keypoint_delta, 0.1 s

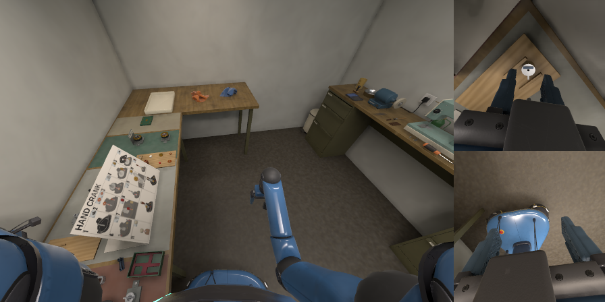R 179 741 349, 0 100 0, 100 0 -1, 94. L -779 735 130, 0 100 0, -72 0 69, 40. Base. Camera 803, 0 72 69, 100 0 0

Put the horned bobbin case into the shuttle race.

R500500500 L501506500500501501499501500 B500500500
